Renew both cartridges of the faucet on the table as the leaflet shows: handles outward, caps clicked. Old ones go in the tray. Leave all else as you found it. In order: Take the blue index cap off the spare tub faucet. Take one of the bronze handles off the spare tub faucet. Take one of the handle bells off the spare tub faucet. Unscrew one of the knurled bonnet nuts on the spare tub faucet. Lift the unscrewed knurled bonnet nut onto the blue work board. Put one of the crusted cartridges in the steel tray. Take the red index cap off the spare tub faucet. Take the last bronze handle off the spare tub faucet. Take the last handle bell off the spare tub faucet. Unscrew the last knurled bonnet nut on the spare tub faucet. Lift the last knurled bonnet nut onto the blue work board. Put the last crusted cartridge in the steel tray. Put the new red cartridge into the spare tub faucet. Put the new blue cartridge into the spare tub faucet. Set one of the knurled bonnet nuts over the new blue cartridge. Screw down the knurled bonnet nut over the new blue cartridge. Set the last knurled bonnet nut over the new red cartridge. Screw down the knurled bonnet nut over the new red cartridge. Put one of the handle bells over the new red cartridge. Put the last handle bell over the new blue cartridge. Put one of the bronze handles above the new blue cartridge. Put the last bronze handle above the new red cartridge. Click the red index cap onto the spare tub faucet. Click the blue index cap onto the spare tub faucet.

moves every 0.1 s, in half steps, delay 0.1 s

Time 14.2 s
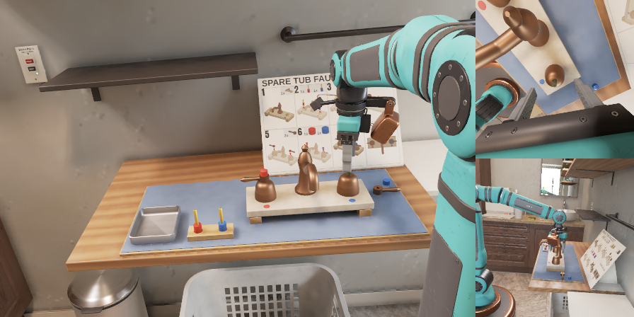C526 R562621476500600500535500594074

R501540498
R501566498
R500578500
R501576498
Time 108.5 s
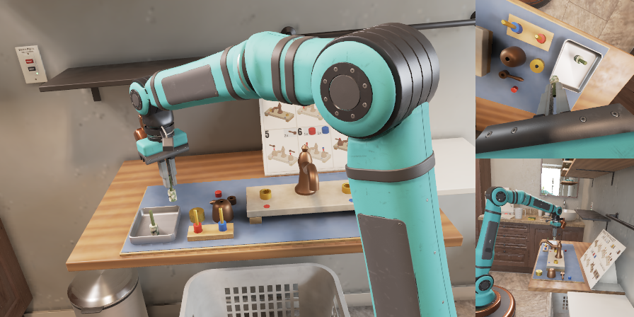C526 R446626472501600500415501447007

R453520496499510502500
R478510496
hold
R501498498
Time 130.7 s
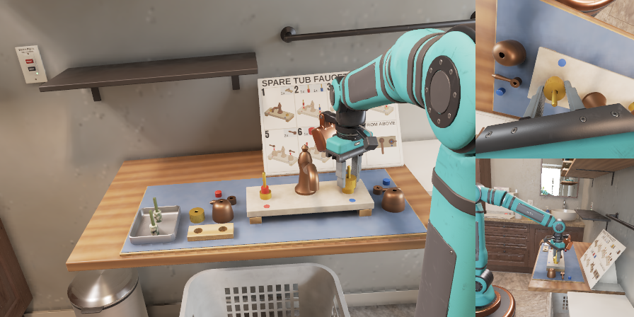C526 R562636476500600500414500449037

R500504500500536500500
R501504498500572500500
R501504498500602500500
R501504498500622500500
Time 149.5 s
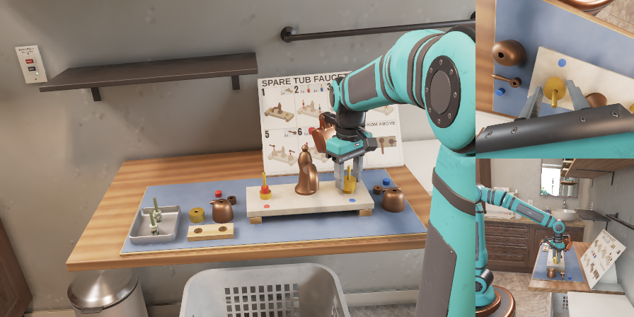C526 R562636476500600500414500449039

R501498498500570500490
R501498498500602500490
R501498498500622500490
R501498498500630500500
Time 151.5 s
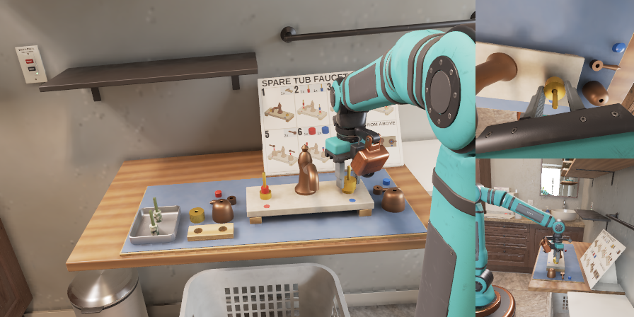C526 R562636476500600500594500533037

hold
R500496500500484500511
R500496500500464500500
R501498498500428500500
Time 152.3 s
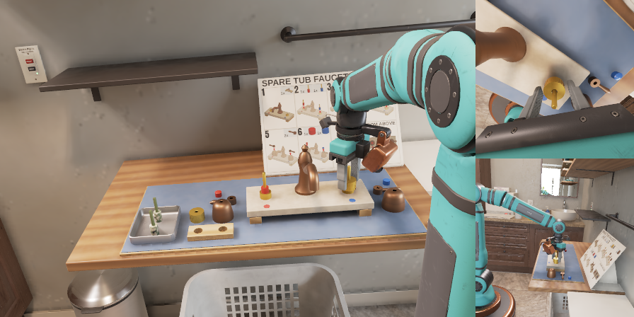C526 R562636476500600500555501584048

R499498498502370501500
R501498498502370501500
R501498498502368501500
R501498498501368498500
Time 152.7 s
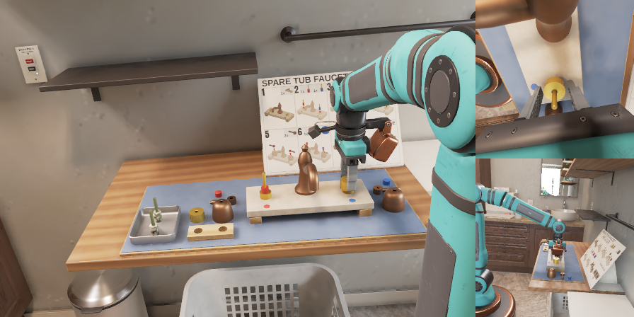C526 R562636476500600500478500598048

R500498500500370500500
R501498498500370500500
R501498498500370500500
R501496498502370501500
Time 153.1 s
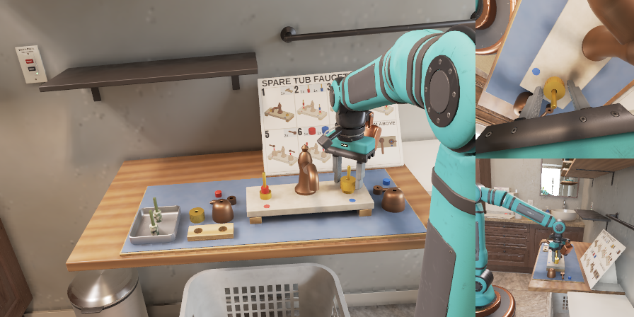C526 R562636476500600499415500552048

R499496498502370501500
R501498498500370500500
R501498498500376500500
R500498500500414500500
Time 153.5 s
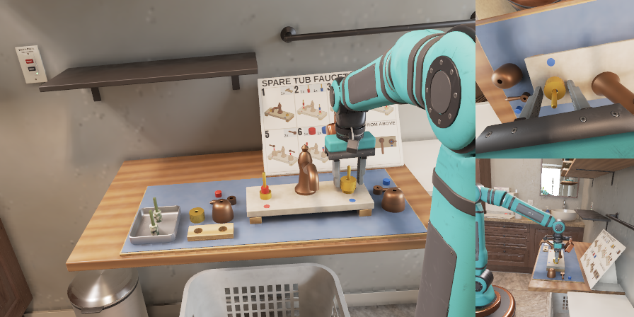C526 R562636476501600500403501475048

R500498500499456502500
hold
R501498498
hold
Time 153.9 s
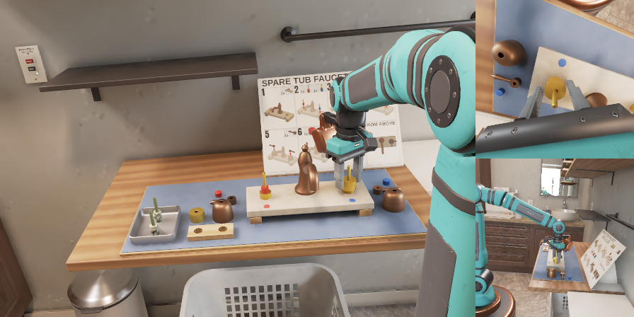C526 R562636476500600500414500448048

hold
hold
R499498498500516500460
R499498498500536500460
R499498498501572498460
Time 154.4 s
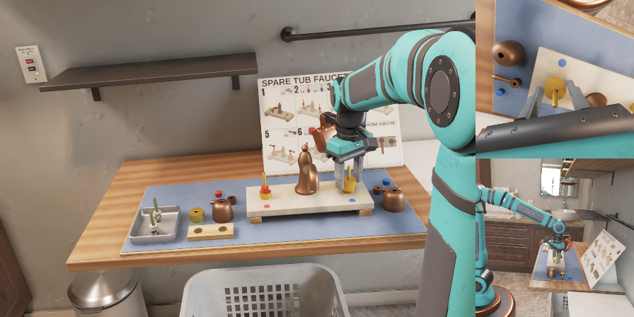C526 R562636476500600500412500453037

R501498498501602498500
R501498498501622498500
R501498498501628498500
R501498498501630498500
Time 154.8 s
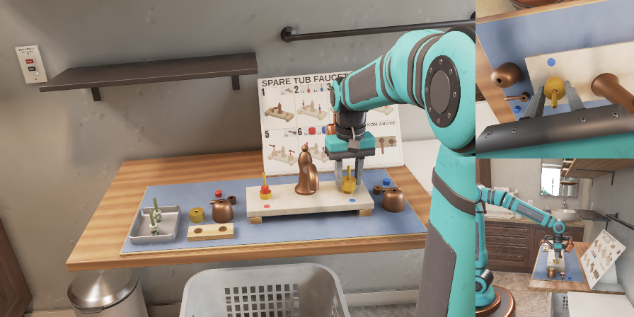C526 R562636476500600500401500512037

R501498498501632498500
R501498498501632498500
R501498498501630498500
R501498498500630500500
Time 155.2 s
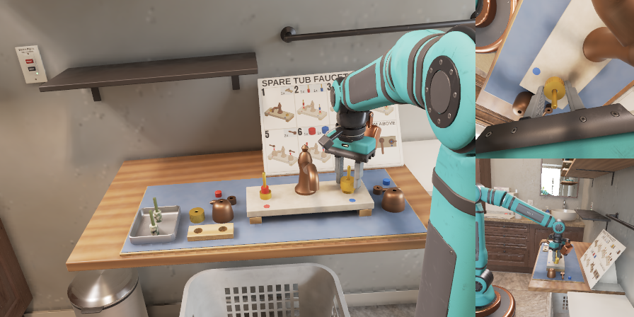C526 R562636476500600500440500580037

R501498498500630500500
R500496500500632500500
R500496500500632500500
R500496500500630500500
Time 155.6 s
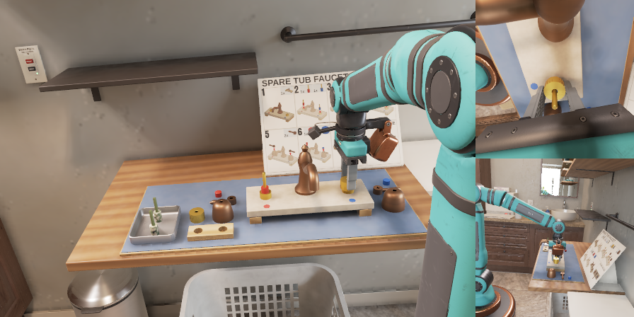C526 R562636476500600500515500599037

R500496500500630500500
R500496500500630500500
R500496500500624500500
R500494500500588500500
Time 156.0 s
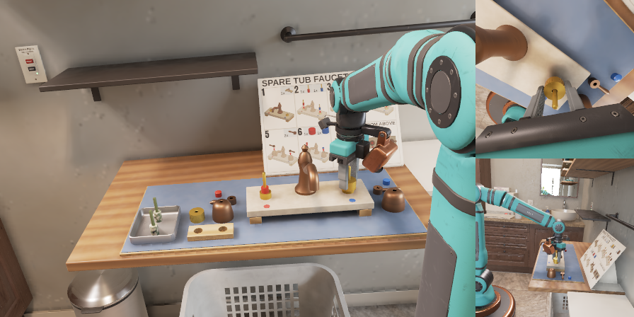C526 R562636476500600500581500559037

R500492500
R501492498
hold
hold
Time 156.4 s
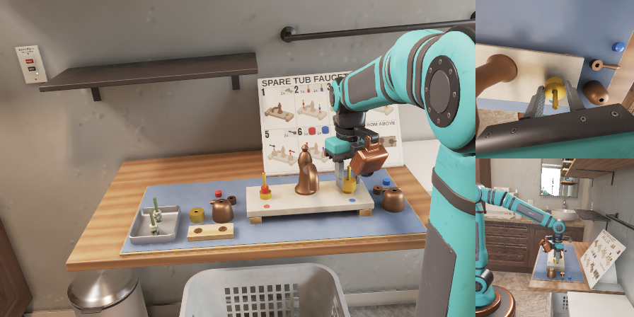C526 R562636476500600500594500533037

R501492498500502500513
hold
hold
hold
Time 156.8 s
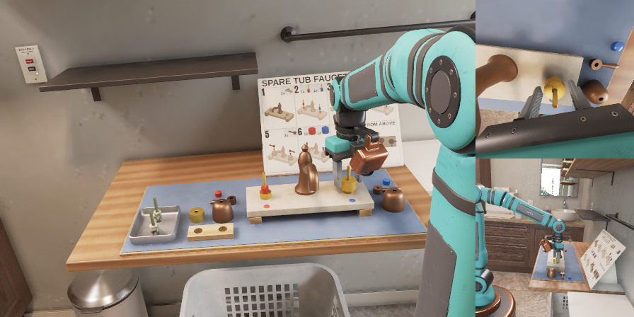C526 R562635476500600500595500533050

R501488498
R501468498
R499440498500494500500
R499416498500486500500
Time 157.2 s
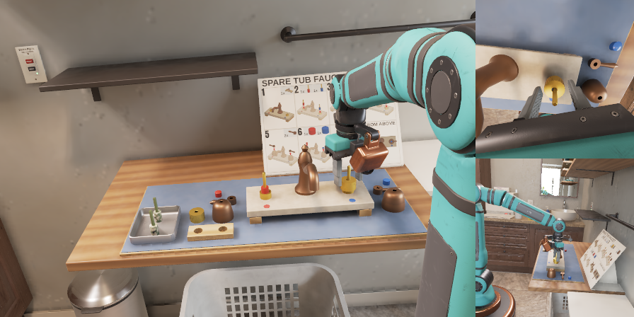C526 R562632476500600500594500533050

R490398499500462500500
R476388498500426500500
R453392498500394500500
R429406495500378500500
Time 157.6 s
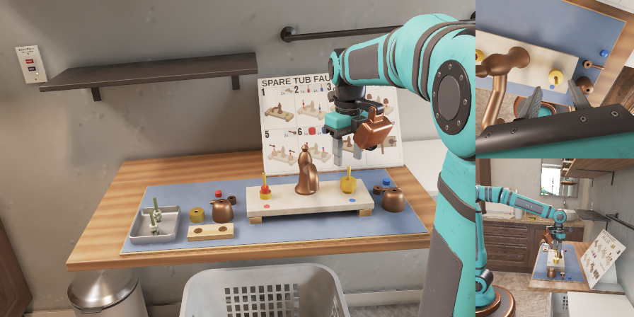C526 R559615476500600500581500559050

R410432495500372500500
R398456493500372500500
R396476495499372502500
R396490493499372502500
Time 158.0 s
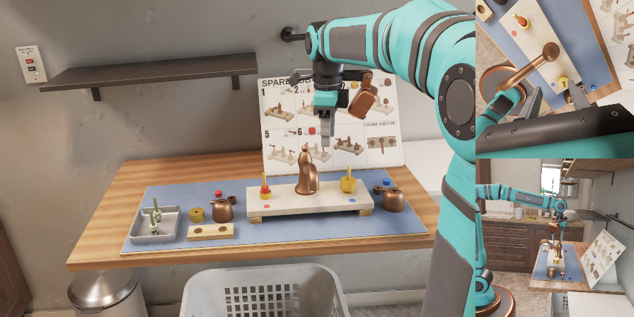C526 R544604476501600500517500599050

R398500493499372502500
R400506494499374502500
R402512494499374502500
R404518495499374502500
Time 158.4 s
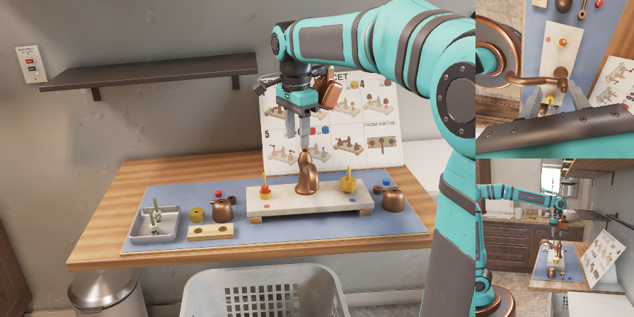C526 R526604475501600500443501582050

R406524496501372502500
R408526494501372502500
R408530494499372502500
R408534494499374502500
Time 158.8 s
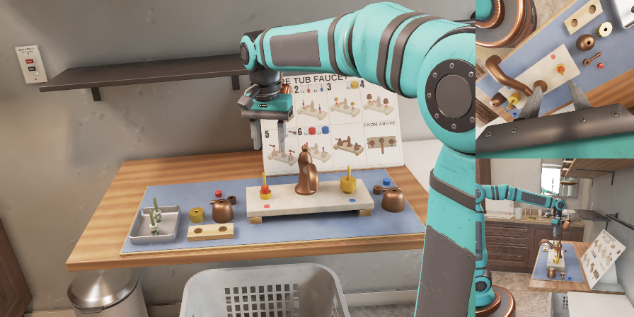C526 R509608474501600500402501517050

R410538497499374502500
R410540495499374502500
R410544495499372502500
R408548494499372502500
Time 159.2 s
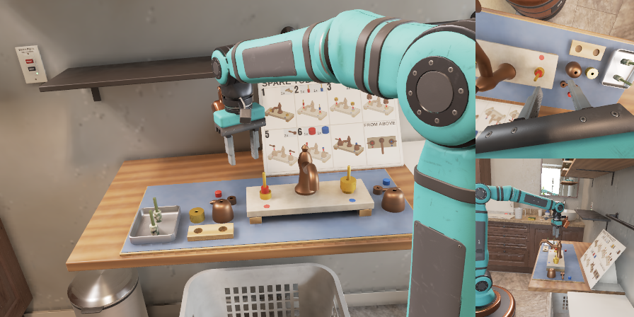C526 R493614473501600500418501443050

R408552494499372502500
R408560496499374502500
R410568497499374502500
R414580496499378502500
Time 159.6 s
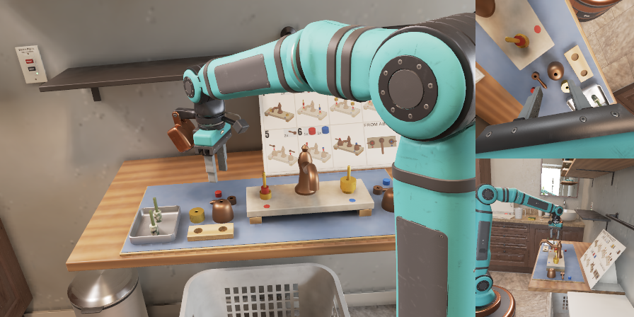C526 R477624473501600500482500402050

R429580495499392502500
R452572495499416502500
R474550497499446502500
R490526497499472502500
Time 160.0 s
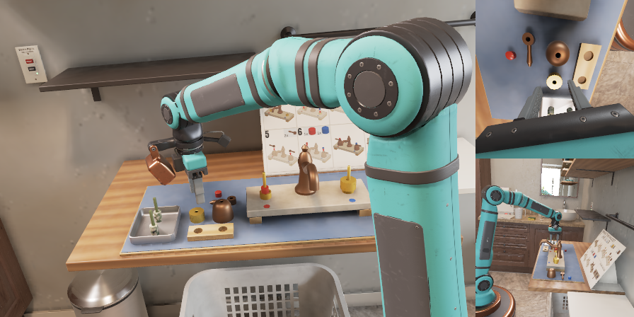C526 R465637472500600500543500410050

hold
hold
hold
R502516501
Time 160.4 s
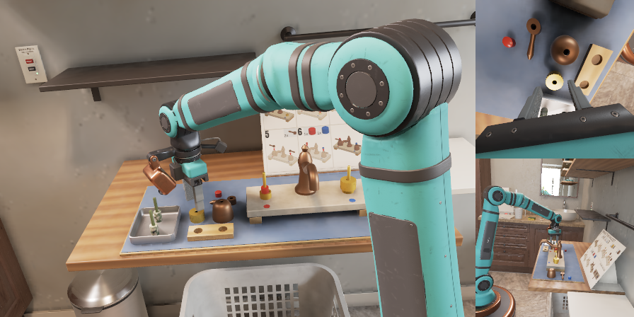C526 R464640472500600500550500413050

R502536501
R502552501
R502548499
R502532499
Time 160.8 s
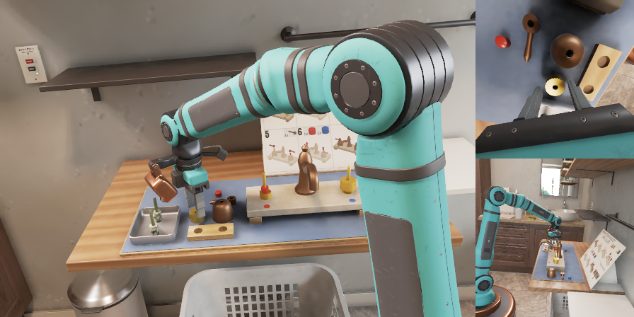C526 R464647472500600500549500413050

hold
hold
hold
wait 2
R502496499500500500460
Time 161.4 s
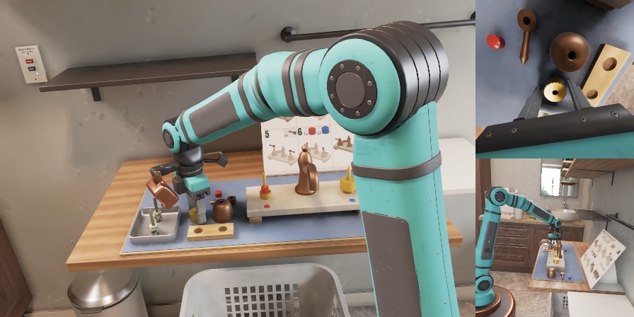C526 R464650472500600500549500413050

R502496499500500500460
R501498498500500500463
hold
R502484499502496501500
R504462499502488501500
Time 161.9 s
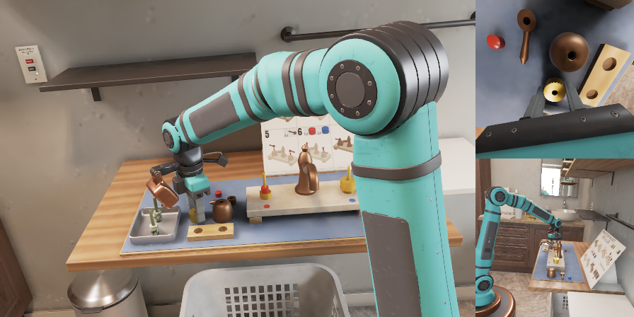C526 R464649472500600500549500413037

R513426499500470500500
R529392501500450500500
R555374502500430500500
R583376506500416500500
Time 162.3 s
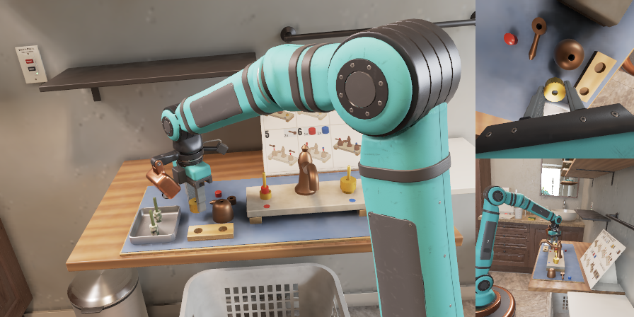C526 R467637472500600500566500425037

R609394509501408498500
R629418512501406498500
R641446513501408498500
R646470512501414498500
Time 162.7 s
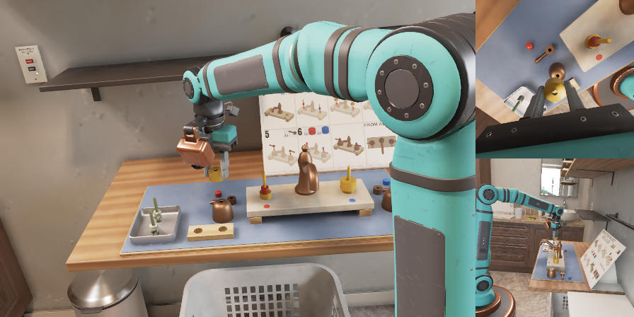C526 R486619474499600500596501472037

R630492510501428498500
R601510508501448498500
R565516505501468498500
R532512502
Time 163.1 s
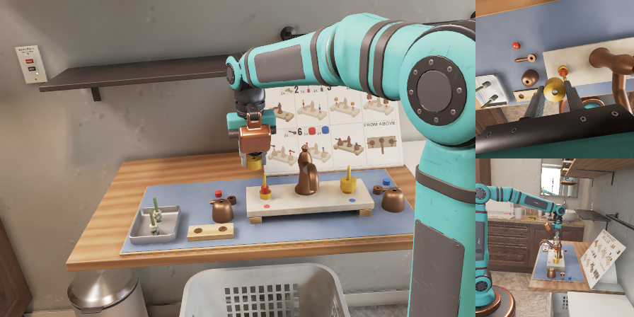C526 R507618476499600500599501513037

hold
hold
hold
R502512499
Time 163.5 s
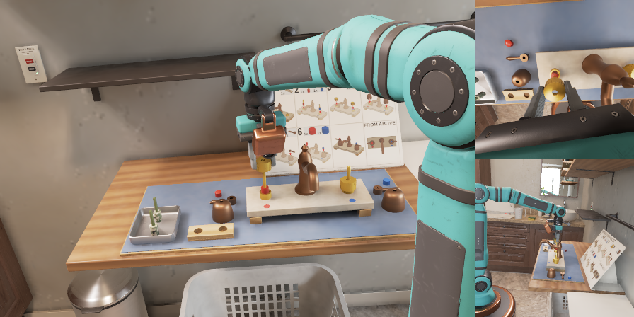C526 R509619477500600500599500517037

R502524499
R502534499
R501534498
R501528498
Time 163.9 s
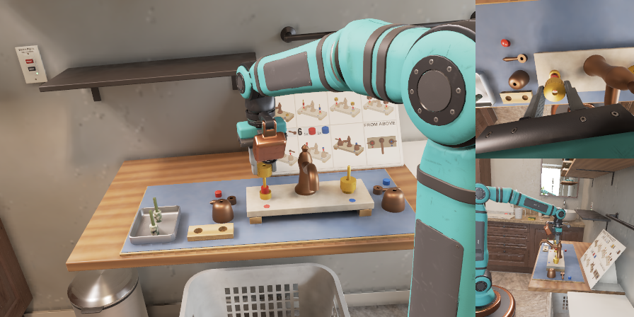C526 R509624477500600500599500516037

R501524498
R502526499
R502534499
R502542499
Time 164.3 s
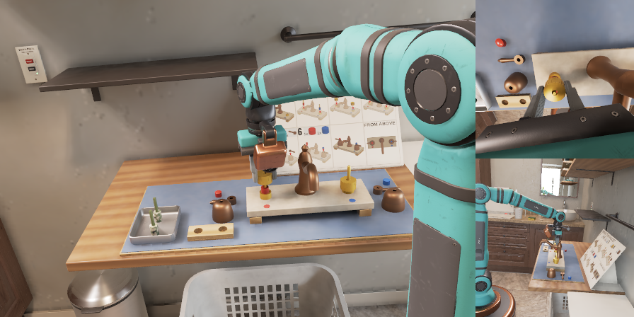C526 R509630477500600500599500516037

R501542498
R501532498
R501518498500504500500
R501508498500528500500
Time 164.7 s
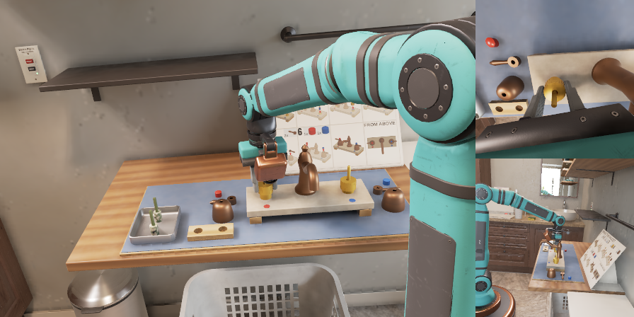C526 R509636477500600500599500516037

R502504499500560500500
R502504499500594500500
R502504499500618500500
R501504498500632500500
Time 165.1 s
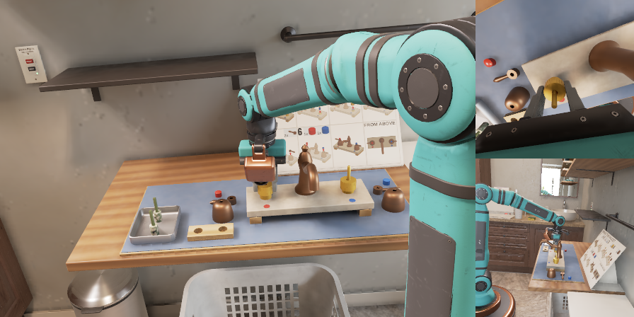C526 R509636477500600500595500469037

R501504498500636500500
R501504498500638500500
R501504498500638500500
R501504498500638500500
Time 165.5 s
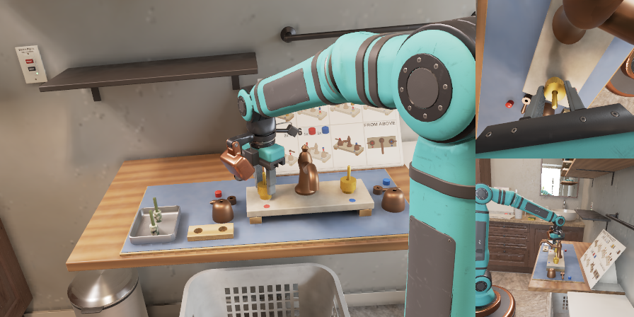C526 R509636477500600500541500409037

R501504498500638500500
R501504498500638500500
R501504498500638500500
R500504500502638501500
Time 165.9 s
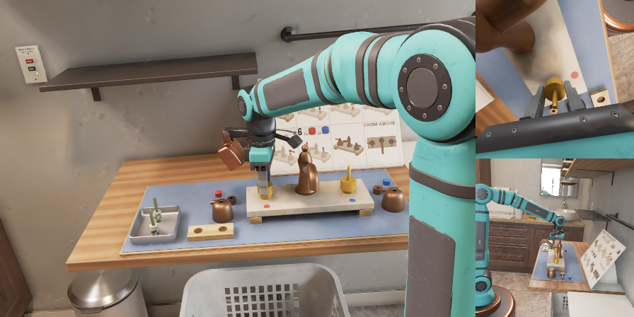C526 R509636477500600500460500408037

R500504500502636501500
R502504501502636501500
R502504501502638501500
R502502501502638501500
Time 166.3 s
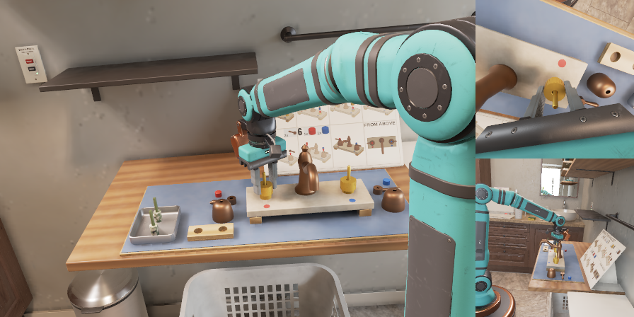C526 R509636477500600500405500468037

R502502501500638500500
R502502501500638500500
R502502501501630498500
R502502501501592498500
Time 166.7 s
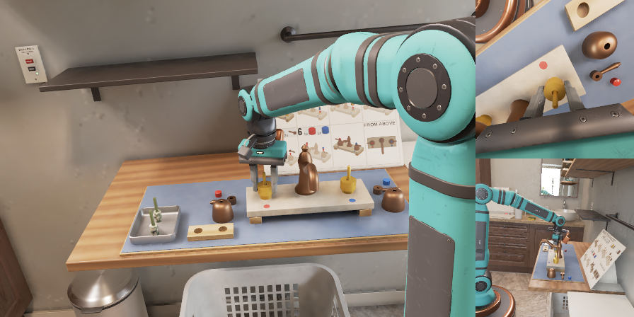C526 R509636477500600500412500548037

hold
hold
hold
hold
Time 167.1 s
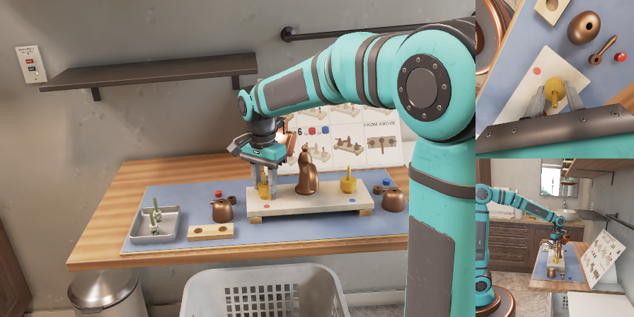C526 R509636477500600500423500564037

R502502499501472498511
R502500499500440500500
R502498499500404500500
R501494498500382500500
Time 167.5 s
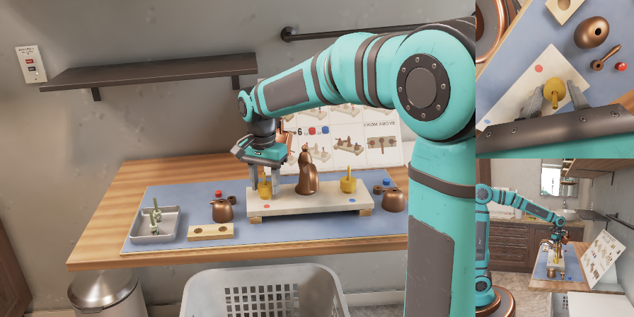C526 R509637477500600500408500539048

R501496498502370501500
R501498498500366500500
R502498499500364500500
R502498499500364500500
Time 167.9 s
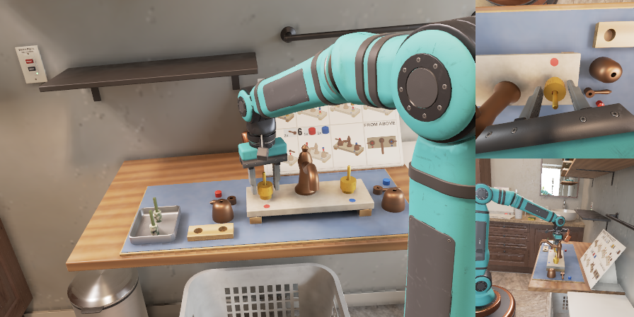C526 R509636477501600500408500460048

R501498498500364500500
R501498498500364500500
R501498498500364500500
R502496499499364502500
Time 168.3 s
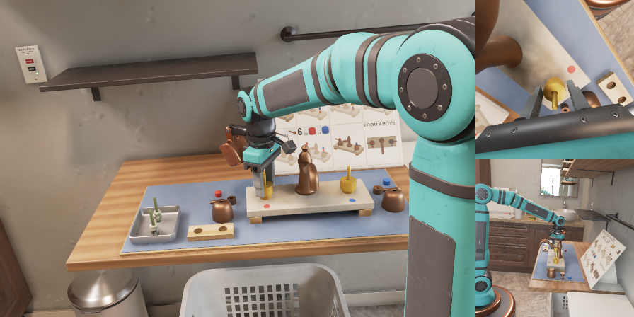C526 R509637477501600500468501405048

R502496499498364501500
R502496501498364499500
R500498500500364500500
R501498498500364500500
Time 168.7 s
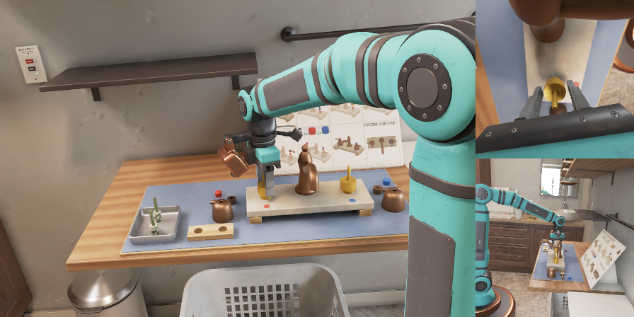C526 R509636477500600500548500413048

R501498498500364500500
R501498498500364500500
R501498498500364500500
R501498498500372500500
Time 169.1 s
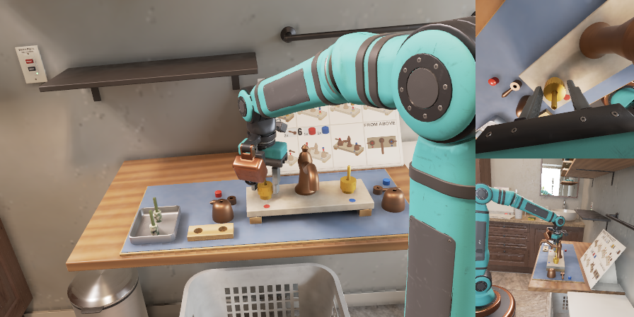C526 R509636477500600500597500477048

R501498498500410500500
hold
hold
hold
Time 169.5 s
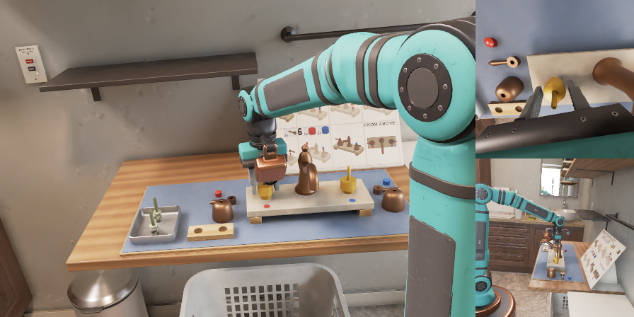C526 R509636477500600500599500517048

hold
R502498499500528500460
R502498499500560500460
R502498499500596500460
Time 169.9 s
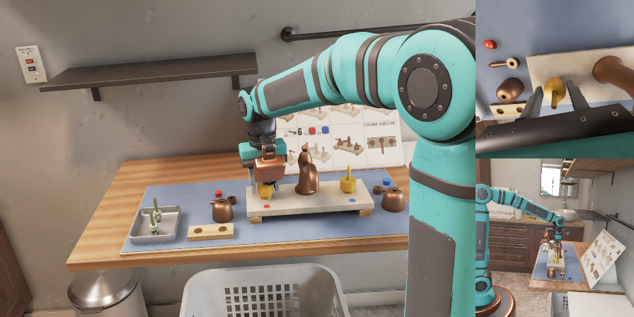C526 R509636477500600500600500502037

R502498499500618500490
R502498499500632500490
R502498499500636500490
R502498499500638500500
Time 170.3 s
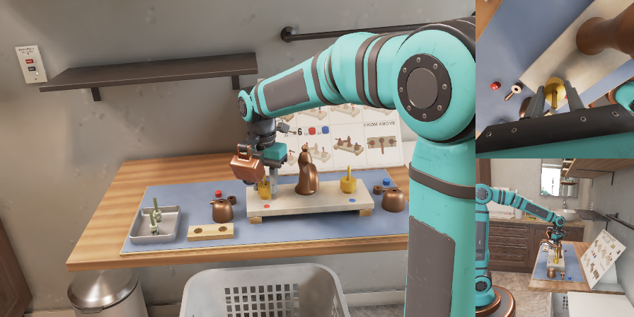C526 R509637477500600500574500433037

R502496499500636500500
R502496499500636500500
R502496499500636500500
R502496499500638500500
